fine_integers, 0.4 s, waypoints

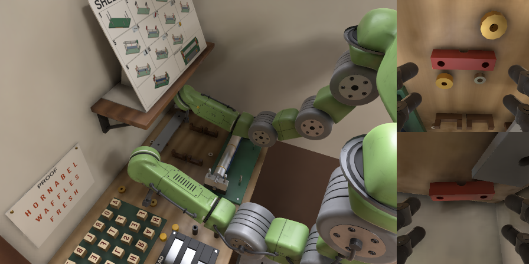R 627 -425 873, 23 -68 -69, 95 32 0, 87, tips 18 -51 147, 18 51 147, -18 51 147, -18 -51 147. L 524 25 876, -1 -37 -93, 100 -4 0, 93, tips 18 55 147, 18 -54 146, -18 -54 147, -18 54 147. Base. Camera 246 488 1678, 24 -66 -71, -93 -36 2
62715,-42479,87255,14108,19667,-5986,8653,1828,-5120,14675,1842,5134,14703,-1842,5133,14686,-1842,-5121,14691,52422,2512,87559,20515,19787,-3963,9285,1834,5463,14703,1842,-5422,14647,-1842,-5416,14700,-1842,5422,14694,0,0,0

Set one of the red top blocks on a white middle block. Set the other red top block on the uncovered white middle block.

63397,-44789,85055,14120,19657,-6032,8038,1828,-4320,14675,1842,4734,14703,-1842,4633,14686,-1842,-4621,14691,52297,1176,84559,20559,19781,-3984,8606,1834,4763,14703,1842,-4823,14647,-1842,-5016,14700,-1842,4922,14694,-51,-30,-1
